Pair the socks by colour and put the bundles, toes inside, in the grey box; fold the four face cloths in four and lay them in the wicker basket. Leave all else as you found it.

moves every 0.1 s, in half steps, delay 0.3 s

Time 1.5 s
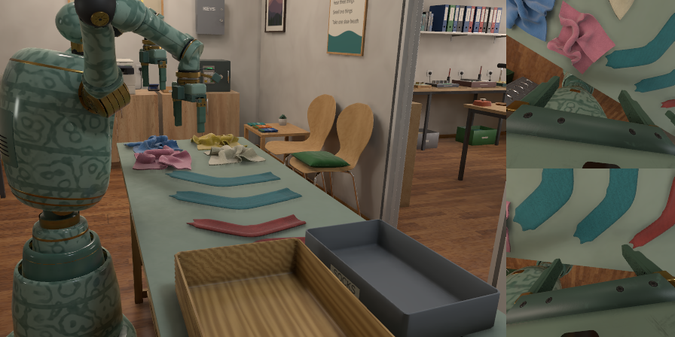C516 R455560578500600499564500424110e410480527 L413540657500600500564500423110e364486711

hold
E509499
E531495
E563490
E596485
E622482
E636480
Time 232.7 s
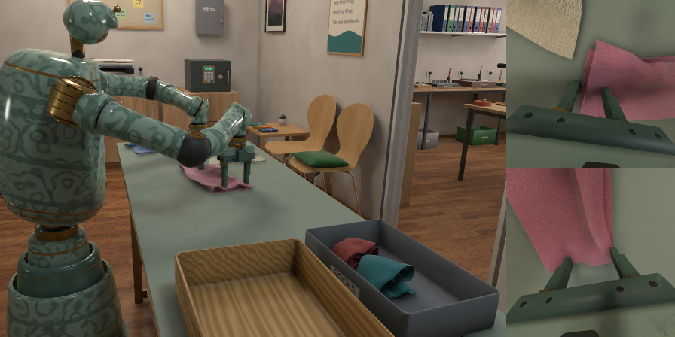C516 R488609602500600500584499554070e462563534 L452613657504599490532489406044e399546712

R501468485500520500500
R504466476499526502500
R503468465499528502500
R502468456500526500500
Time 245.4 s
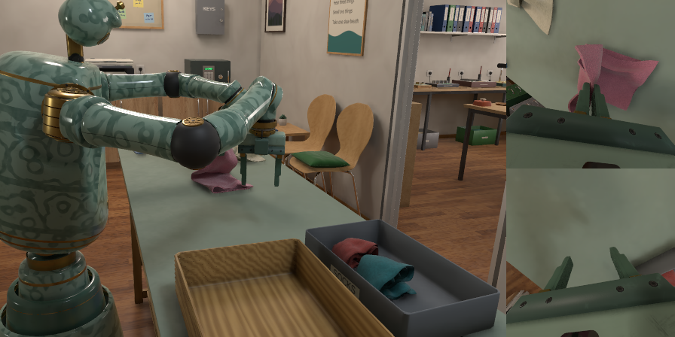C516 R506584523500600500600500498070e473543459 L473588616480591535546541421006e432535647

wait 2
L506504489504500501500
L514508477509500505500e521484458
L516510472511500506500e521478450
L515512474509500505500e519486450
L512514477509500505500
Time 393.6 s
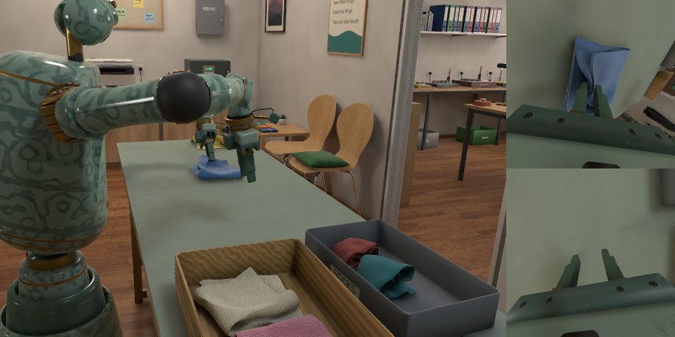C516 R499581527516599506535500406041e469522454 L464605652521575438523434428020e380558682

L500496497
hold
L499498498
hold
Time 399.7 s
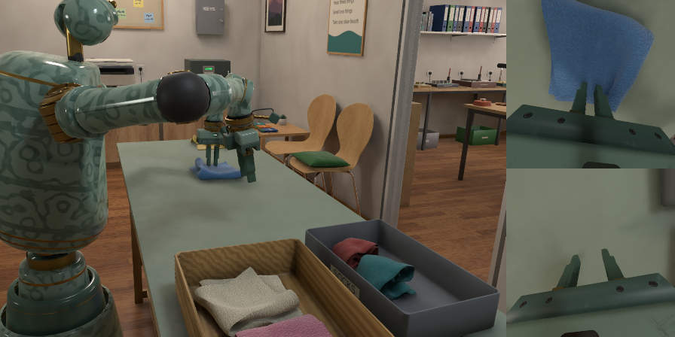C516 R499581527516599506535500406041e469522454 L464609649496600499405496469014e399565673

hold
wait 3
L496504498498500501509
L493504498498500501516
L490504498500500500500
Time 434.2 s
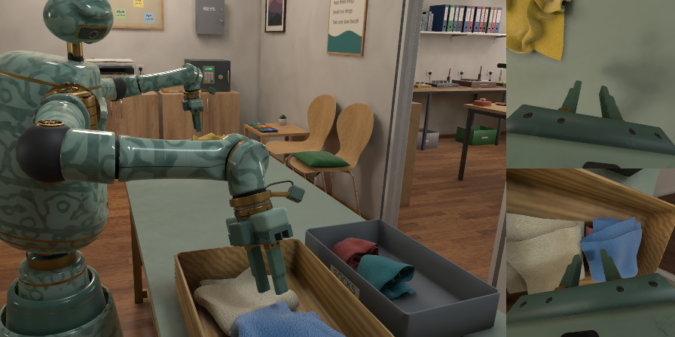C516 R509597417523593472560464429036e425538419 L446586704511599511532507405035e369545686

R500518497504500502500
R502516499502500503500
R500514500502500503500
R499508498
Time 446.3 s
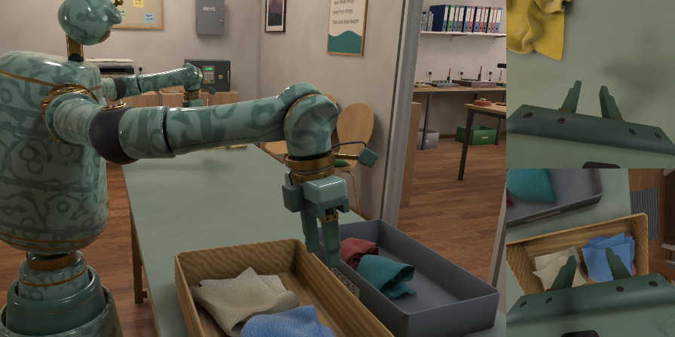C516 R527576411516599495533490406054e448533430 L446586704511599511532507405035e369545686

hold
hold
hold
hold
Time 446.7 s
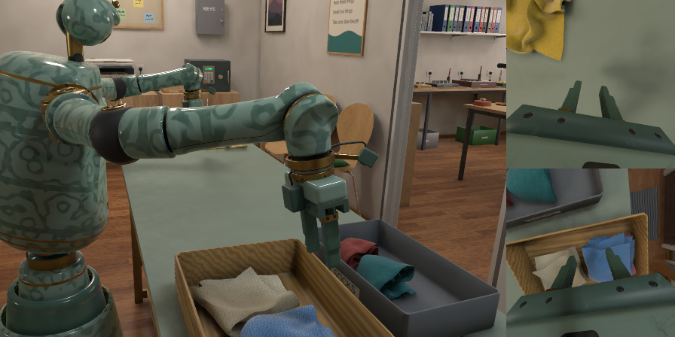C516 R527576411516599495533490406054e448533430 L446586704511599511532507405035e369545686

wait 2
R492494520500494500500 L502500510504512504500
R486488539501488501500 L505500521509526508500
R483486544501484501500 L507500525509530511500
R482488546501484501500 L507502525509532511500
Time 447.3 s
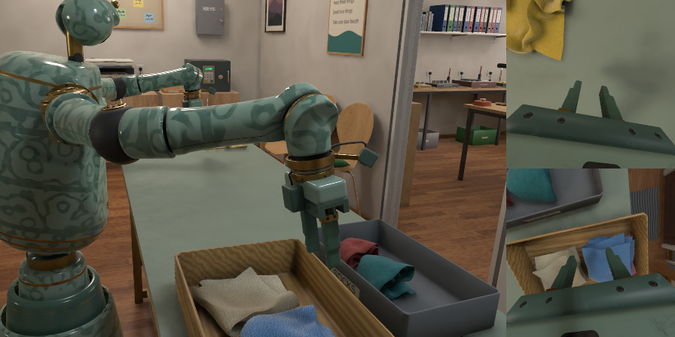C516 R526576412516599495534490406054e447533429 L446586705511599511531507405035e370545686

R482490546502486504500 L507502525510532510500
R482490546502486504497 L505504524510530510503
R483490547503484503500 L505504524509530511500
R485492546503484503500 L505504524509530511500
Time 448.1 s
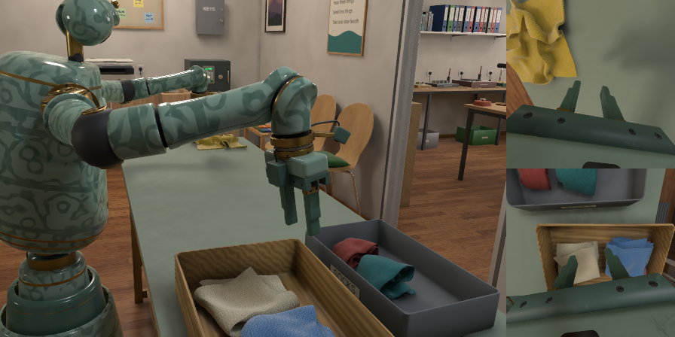C516 R520572432514599500554493416051e442534426 L449588716502598522482522404038e379547685

R483498547502484504500 L505508524508530512500
R485500549502484504497 L505508527508530515500
R483500550502484504500 L507510528506528517500
R482500552500484503500 L507512531505528515500
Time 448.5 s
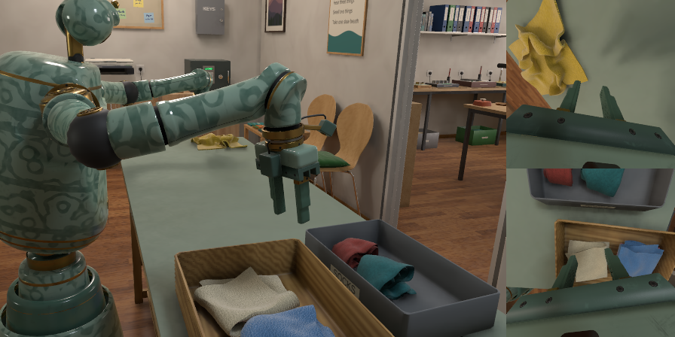C516 R516571442512599502563494423051e441534425 L450590721501596528458526413038e382549684

R481502553500484503500 L507514531503530517500
R482504554503484503500 L505516532505528518500
R484504553503484503500 L507518534506528517500
R483502550500482503500e512492505 L507520531505528515503
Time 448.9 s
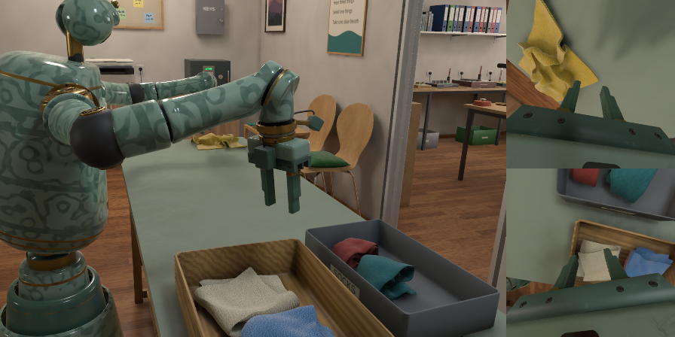C516 R513572453509599503572495431048e442534426 L452593728496595531437522426038e389550682

R483502550500482503500e513490507 L507520528503530517500
R485504549500484503500 L505520527506530517500
R486506544502484504500 L506522522506528517500
R487504540502484504497 L505520518505528515500
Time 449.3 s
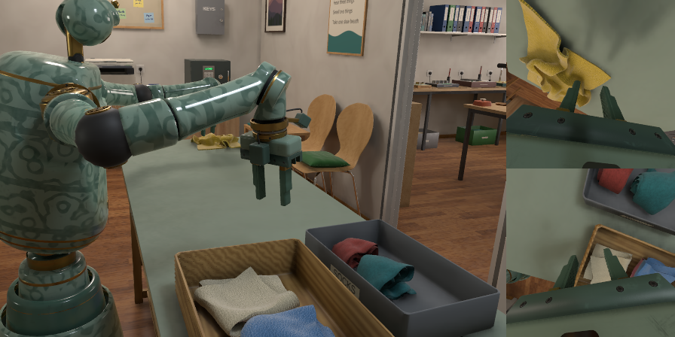C516 R510572465507600505581497441048e444533427 L453597734490593535420514442041e397550678

R489502536501484501500 L502520510503526514500
R490502532501486501500 L500522506505520513500
R491502527500490500500 L500520503503512508500
R491502524500492500500 L500520500
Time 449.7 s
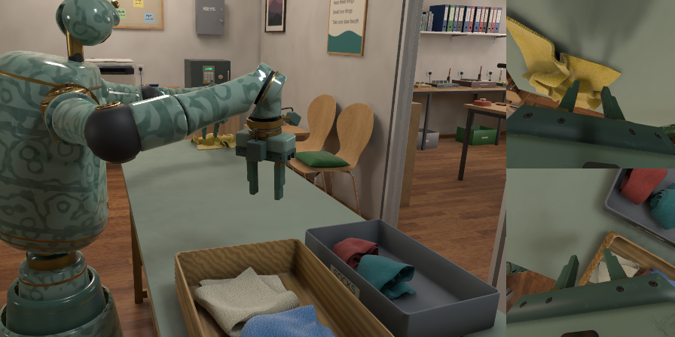C516 R507574475504600506587500451045e447532429 L454602739487590541408504462041e402551676

R491502522500492500500 L500520500
R492502520500494500500 L500520500
R495502517500494500500 L499522499
R498502514500494500500 L499520499
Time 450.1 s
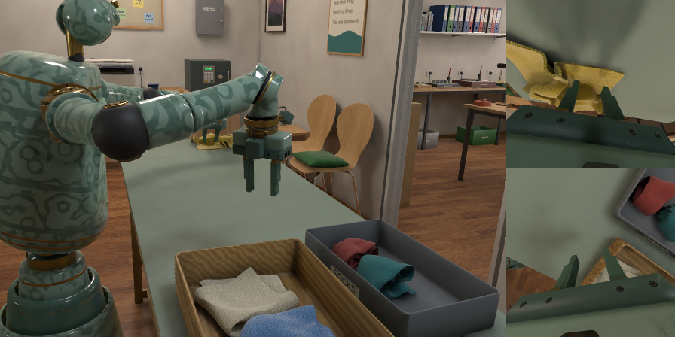C516 R505574481503600506591500459045e449532431 L455607739485589543405499469041e403553674

R499502507500496500500 L500512500
R499500501 L500502500
hold
hold
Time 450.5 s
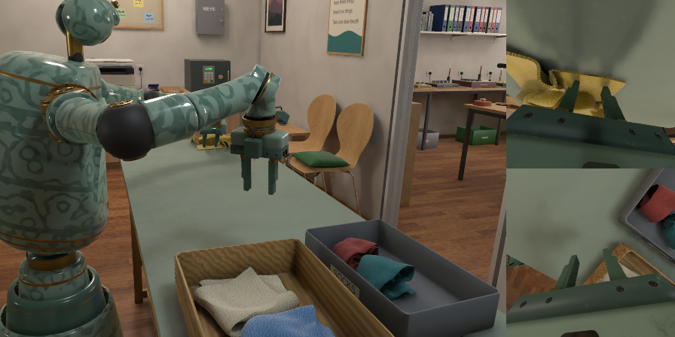C516 R504575484503600506593500463045e450532432 L455612739485589543405500469041e404555673

R496500510500496500500 L498502473494500497500
R494500521501492501500 L497502445491500495500
R491500527499490501500 L495502435490500496500
R494500527499490501500 L496502434489500498500
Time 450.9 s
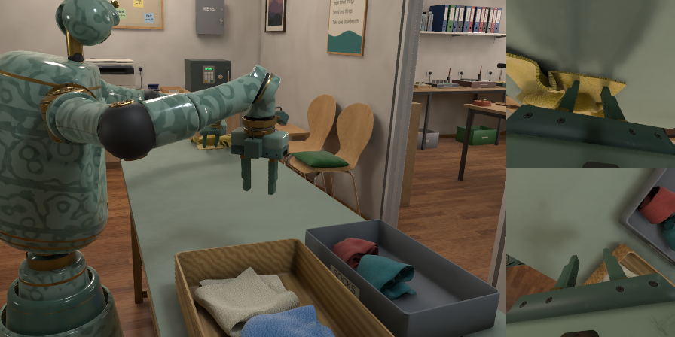C516 R504575484503600506593500463045e451532432 L455612739486589543405500469041e402556675

R495502526500490500500 L497504432489500498500e468502514
R494502524500490500500 L495504432489498498500
R494500524500490500500 L495502432487498496500
R495500523500490503500 L496502434487500496500
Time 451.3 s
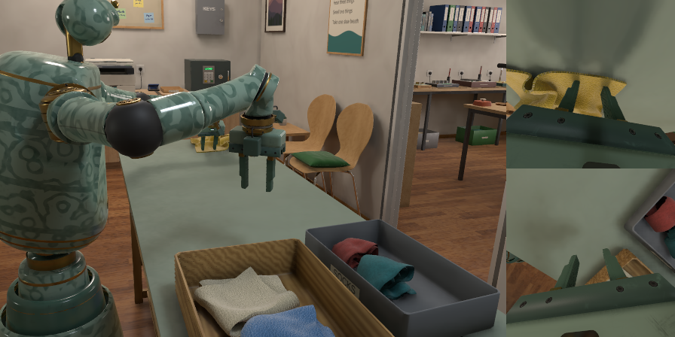C516 R503576490501600506595501470045e454532435 L454612725488592537405500469041e392558679

R495502523500490503500 L497504432487500496500
R495502520500492500500 L497504432489500498500
R495500520500492500500e507490507 L496502431489500498500
R496500519500490500500 L496504431489500498500
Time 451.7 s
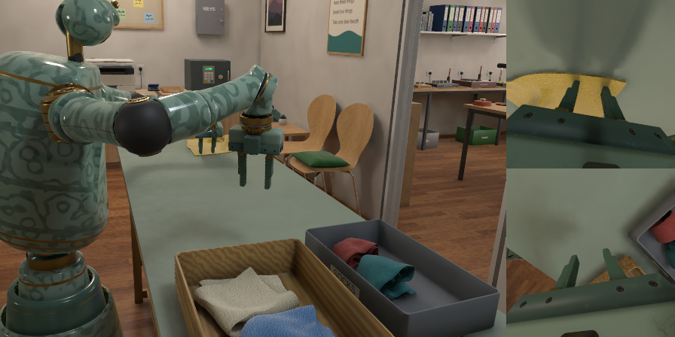C516 R502576496500600506598502478045e457531437 L453612710491595530405501469041e386558681

R498500517499490501500 L497504432490500499500
R498502517499492501500 L496502431490500499500
R498502517500492500500 L496504431490498499500
R496500516500492500500 L498504432491500497500
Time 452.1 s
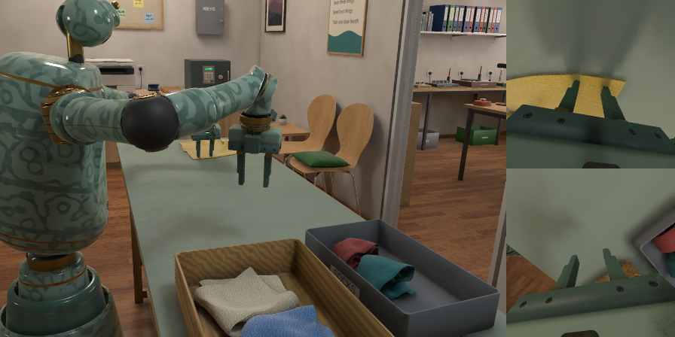C516 R501576500499600505599502485045e459530440 L453612696493597523405501469041e384558682

R496502516500492500500 L499504431491500497500
R499502516499492499500 L497504432491500497500
R499502516499492499500 L496504431490500499500
R498502514499494501500 L496504431492500500500
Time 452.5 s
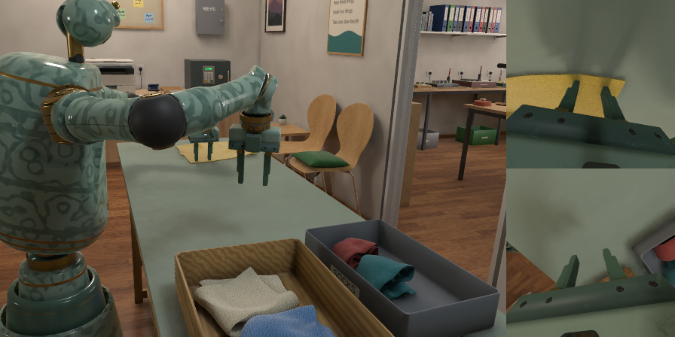C516 R501577504498600505600502491045e461530442 L452612682495598518405501469040e383559682

R498502514499494501500 L497504429493500499500
R499502513500492500500 L499504431491500497500
R499500513500492500500 L496504431491500497500
R499500513500492500500 L496504431491500497500
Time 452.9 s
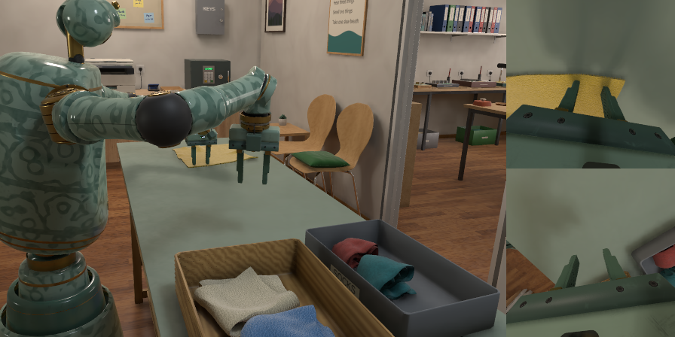C516 R501578507498600503600503496045e463529444 L452612667496599513405500469041e385559681

R499502513500492500500 L499504431491500497500
R499502513499492501500 L499504431491500497500
R498502514499492501500 L496504431493500499500
R498502514500492500500 L497504429493500499500
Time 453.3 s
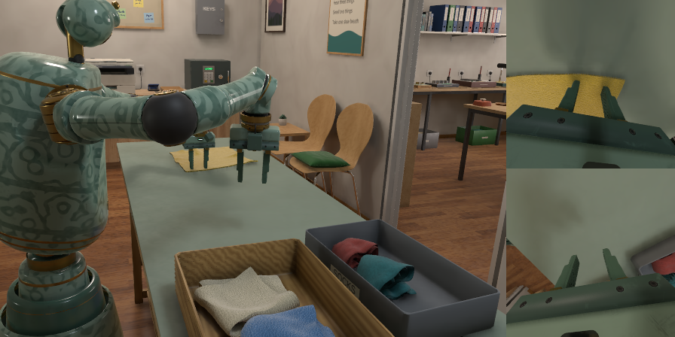C516 R501578510497600503600503503045e465529447 L451612653498600508405501469041e388560680

R498502514500492500500 L497504429491500497500
R498502514500492500500 L499504431493500499500
R499502516499494499500 L499504431494500500500
R499502516497494500500 L497504429
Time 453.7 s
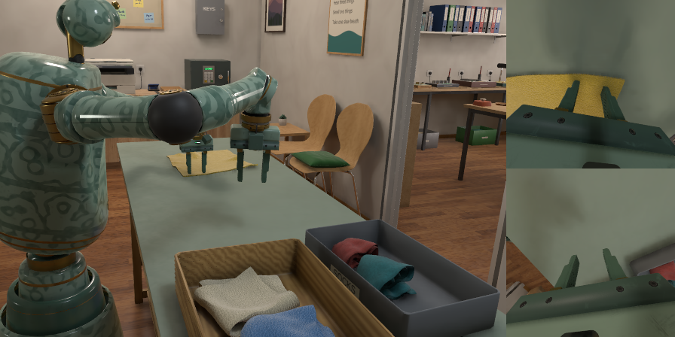C516 R500579513496600502600503509045e467529449 L451612639500600503405501469040e392562678

R496502516499494501500 L497504429
R496502516500494500500 L499504431
R498502514500494500500 L499504431
R498502514500494500500 L499504431
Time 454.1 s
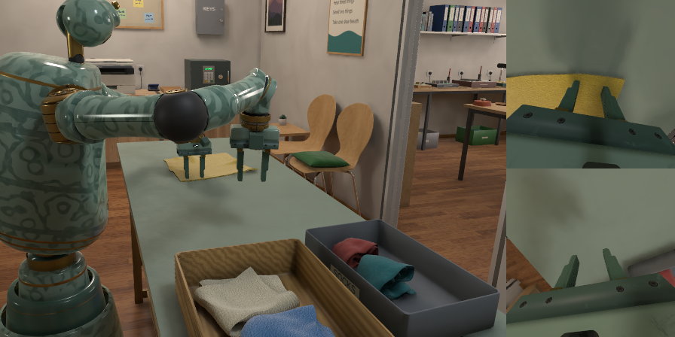C516 R500579517496600500599504514045e469529452 L451612624500600501405500469041e400563674

R498502514500494500500 L499504431
R499502516500494500500 L497504429e540512460
R498502517500492500500 L499504431
R496504516499492501500 L499504431
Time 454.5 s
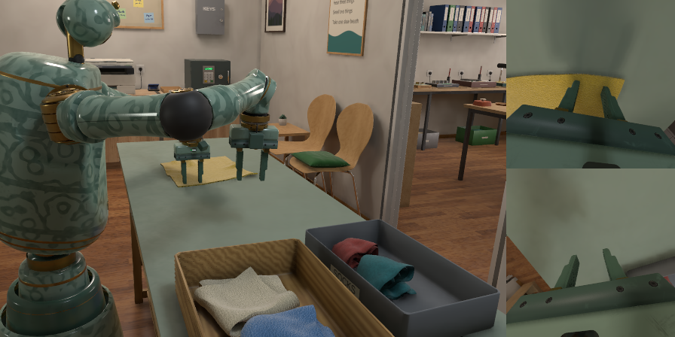C516 R500580520496600500598504519045e470529455 L451612610500600500405500469041e410563667

R496504516499494501500 L499504431
R496502516500494500500 L499504431
R498502514500494500500 L499504431
R498502514500494500500 L499504434
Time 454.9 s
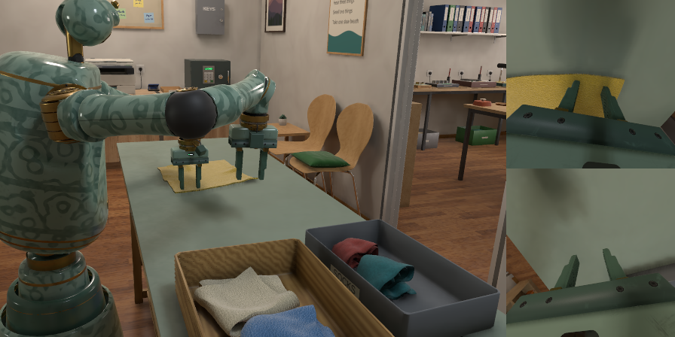C516 R499581524495600499597505524045e472529458 L451612595500600500405500469041e419564658

R497502509 L500504459
L498504485
R499498501 Le496512496
hold
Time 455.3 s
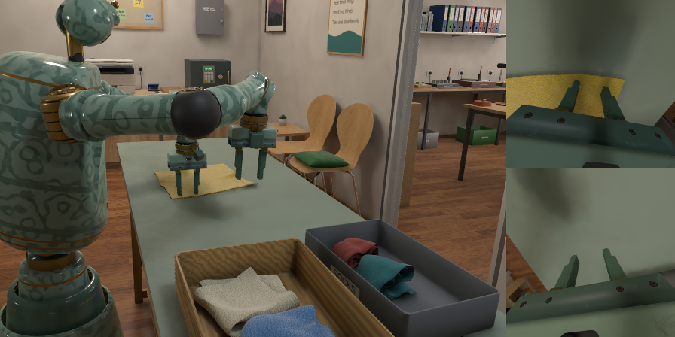C516 R499581527495600498596505528045e473529461 L451612582500600500405500469041e426563649

hold
L491504481500504500500
L483504462500508500500
L480504454500510500500
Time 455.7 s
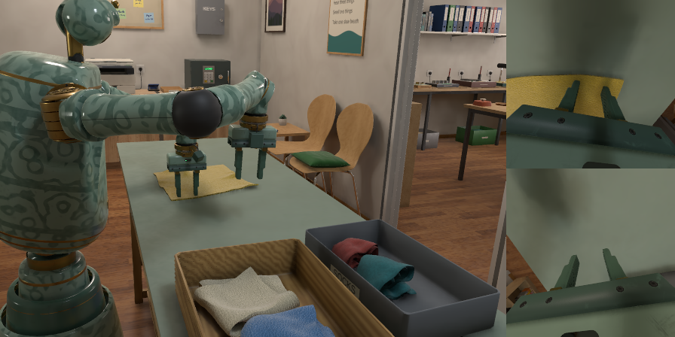C516 R499581527495600498596505528045e473529461 L451612581500600500405500469040e425564649

L479506456500512500500
L479506456500512500500
L481504458499510501500
L488504472
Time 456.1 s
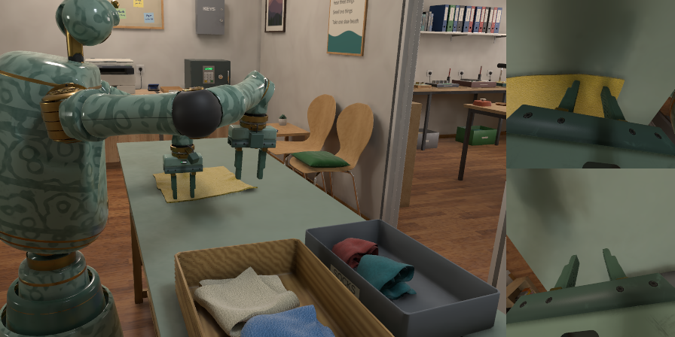C516 R499581527495600498596505528045e473529461 L448612574500600501403500475040e429564642

L494506489499502499500
hold
hold
R500500500 L497480500
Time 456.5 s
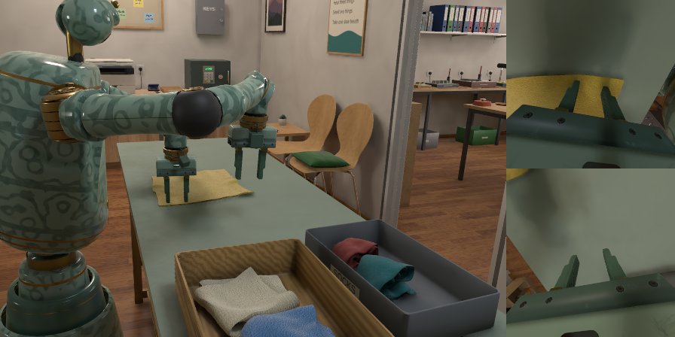C516 R499581527495600498596505528045e473529461 L445612567500600501402500480040e431564638

R501500501 L499456501e510468504
R502498504 L503450506e507466507
R502498510 L506458514
R504502520 L510466528500498503500
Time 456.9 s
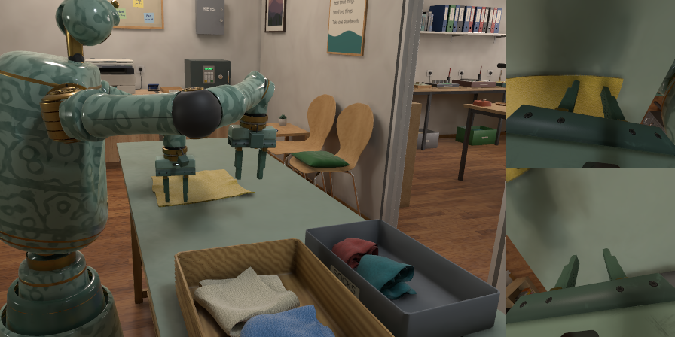C516 R499581527495600499596505528045e473529461 L445609567500600500402500481041e432561639

R505506530500498500500 L513470545500496503500
R504510542 L521474566500496503500
R505512551 L524478580499496501500
R505514559 L527480591499496501500e460496564
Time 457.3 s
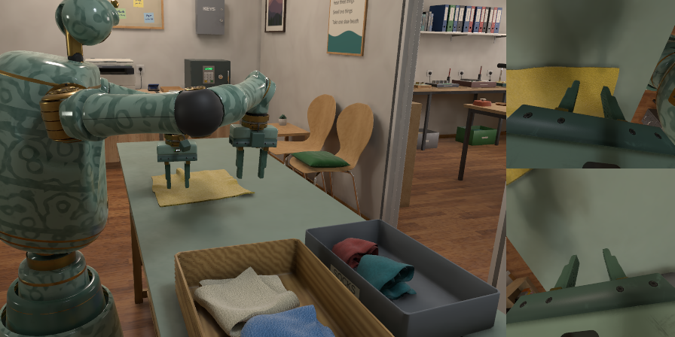C516 R500582530495600498596505528045e475529465 L447600572499600500402499480041e432554644

R505516565 L532482598500496503503e455498560
R504518566500498500500 L533486602500496503500e455496554
R503516568 L533488599501496501500e456496547
R501516566 L532494592501496501500e463500537
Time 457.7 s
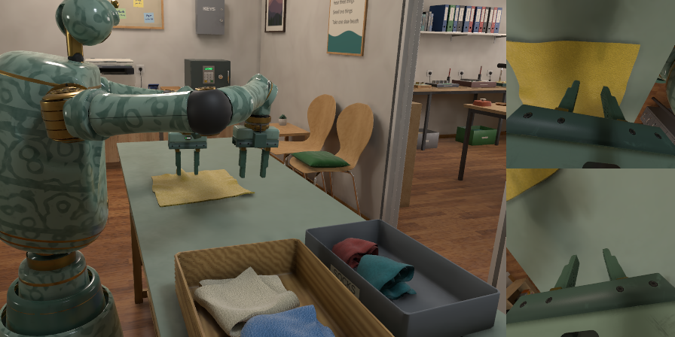C516 R501585542495600498596505529045e479531477 L453596590498600499403498477041e423552658

R501516564 L532498587501496501500e468502528
R498520561503498500500 L531502581501496501500e474506522
R495518564503496500500 L531502578500494500500
R495520567 L533506579500494500500
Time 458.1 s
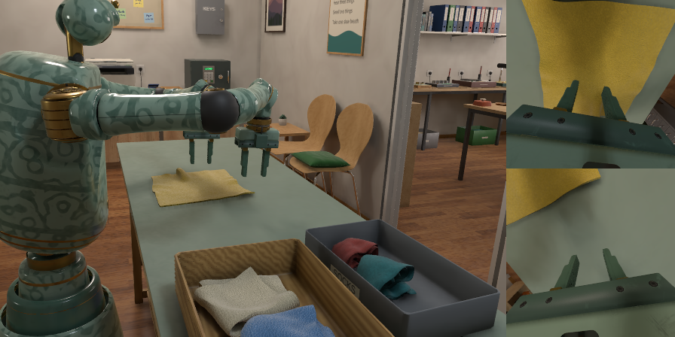C516 R502589557495600498595506530045e481533491 L460594612496600499404496474044e414552667

R494522568500498500500 L533510579501496501500
R493524570500496500500 L534514578501496501500
R493524570 L537514578500494500500
R491524571501498499500 L537518578500494500500
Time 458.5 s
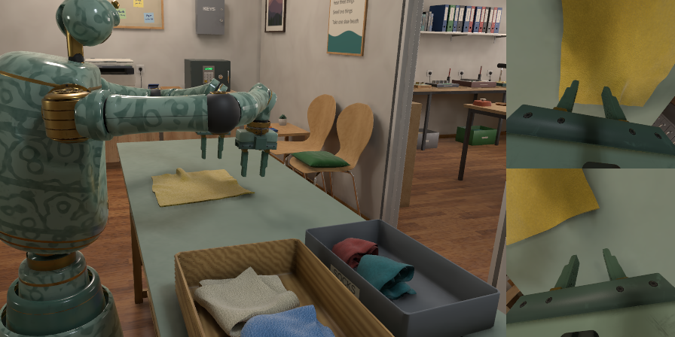C516 R501593572494600498595506531045e480537506 L468595629495600498405495470044e410553670

R490524570501498499500 L532520571
R493514543 L520514543503498500500
hold
R500498497
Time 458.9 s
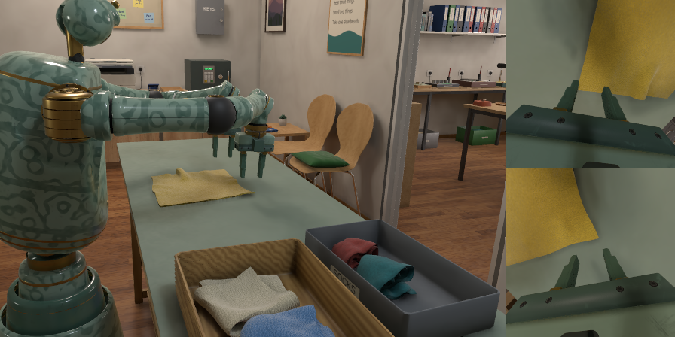C516 R500599587494600498594507534045e476541523 L476599647494600497406493467044e411556669

hold
R499504501500498500500 L499502499
R493520502500490500500 L491518492
R487534499500484500500 L482534484
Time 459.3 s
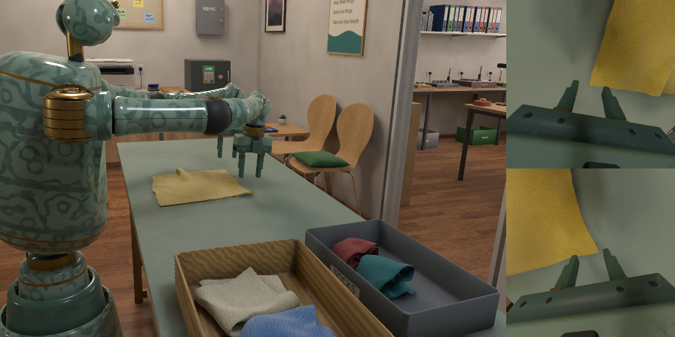C516 R499600591494600498594506534045e475541524 L478600650494600498406494466044e411556668

R487536499500482500500 L481538485
R490534499501482499500 L485534489e486528498
R493528499501488499500 L491528492
R497522497500494500500 L496522496
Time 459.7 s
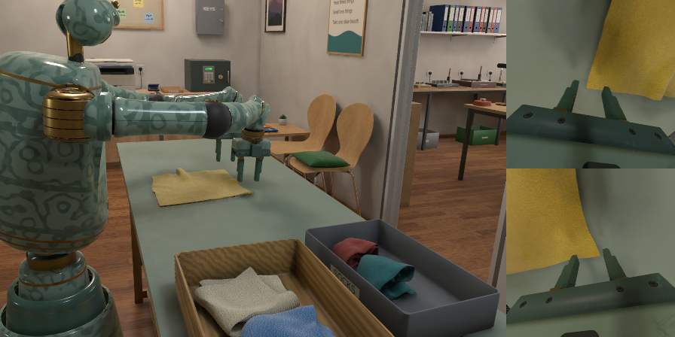C516 R498605591494600497591506542045e475545525 L475605648494600498406494466044e409560669

R500518500 L499518499
R499516501 L500514500
R499510499 L500510500
R499506499 L499506499
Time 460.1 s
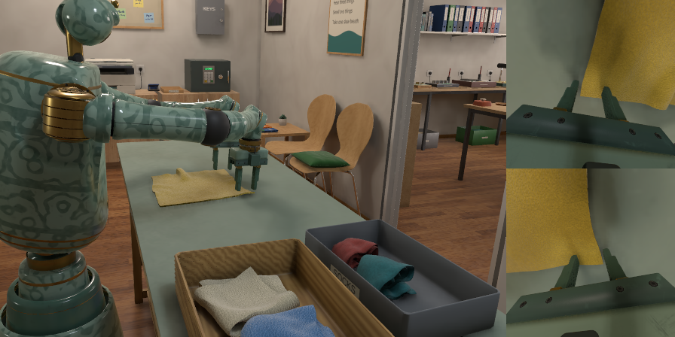C516 R497611591495600497587506549045e474549525 L474611647494600498406494466044e408564668

hold
R500504500 L500504500
hold
hold
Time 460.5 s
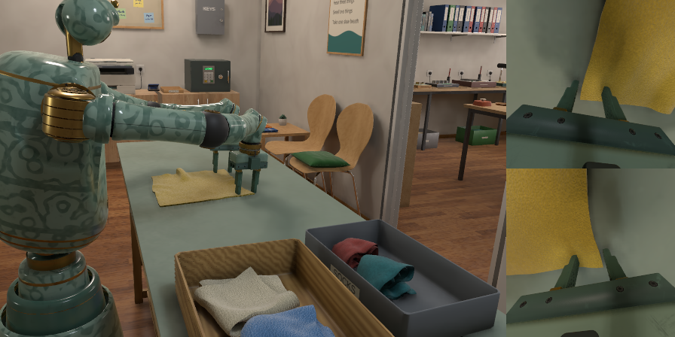C516 R496613591495600497587506549045e474549525 L474613647494600498406494466044e408564667

R499504499500500500494 L497504500500498500496
R494504497500500500489 L494504497500498500490
L493504496
R494504497500500500493 L494504497500500500493
R493502496 L491504497
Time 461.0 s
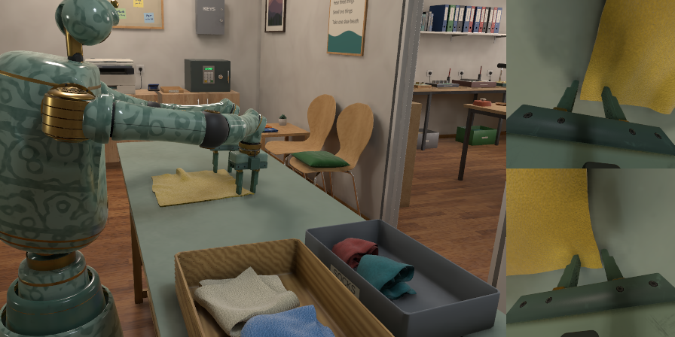C516 R496613591495600497587506549034e474549525 L473613647494600498406494465033e407564668

R494504497500500500495 L493506499500500500495
R493504496 L491504497
R493504496500500500494 L493504499500500500495
R493504496 L491504497
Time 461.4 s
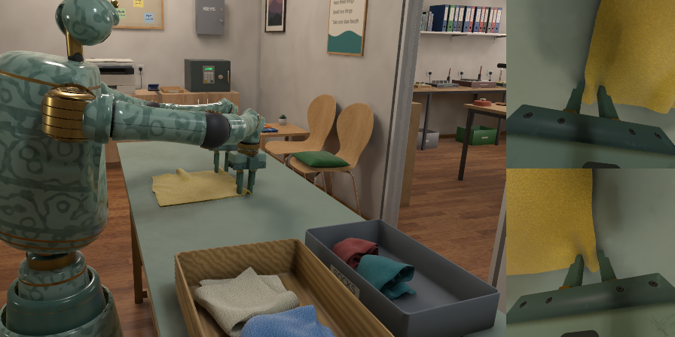C516 R495613590495600497587506549021e474549524 L472613647494600498406494465021e406564668

R496504496500500500495 L494506497500500500494
R493502496 L491504497
R494504497500500500497 L493504499500500500497
R493504496 L491504497
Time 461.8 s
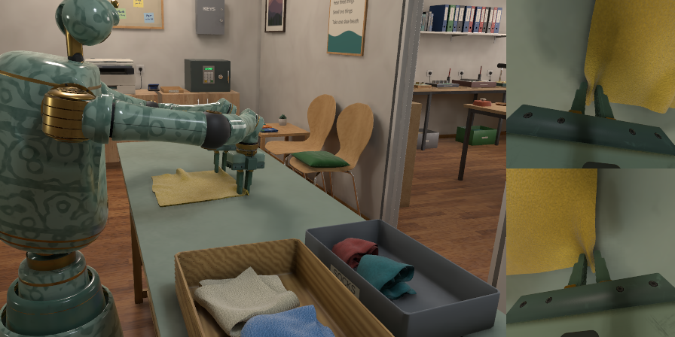C516 R494613589495600497587506549010e475549522 L471613646494600498406494465009e405564669

R493504496 L491506497
R493504496 L491506497
R493504496 L493504496
R496504496499500501500 L494504497499500501490
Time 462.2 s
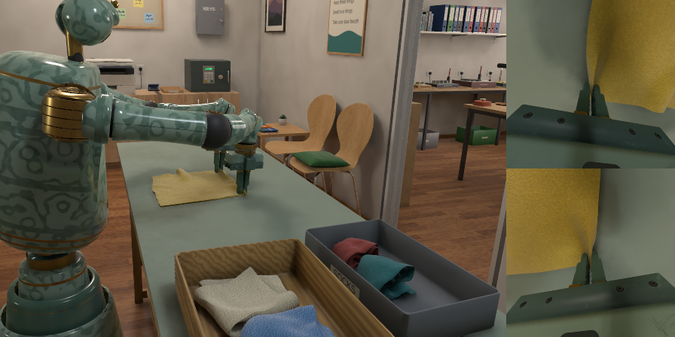C516 R493613589495600497587505549006e475549521 L470613646495600498406495465005e404564670

hold
hold
R491488497501504499500 L493490499501500499500
R487472496503506494500 L490474499503502494500
